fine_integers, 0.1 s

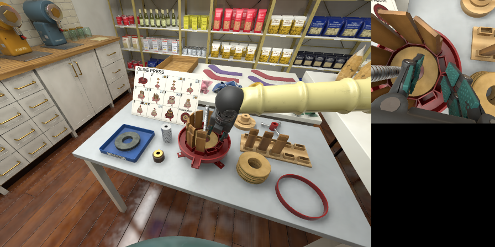R 625 -30 909, 41 5 -91, -28 -95 -18, 46. Head 11 40. Camera 134 16 1353, 75 14 -64, 19 -98 0
62504,-2973,90934,-29240,4698,-6199,4574,1863,6979

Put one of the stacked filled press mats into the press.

61665,-6639,91813,-29258,3795,-6116,4574,1889,6963
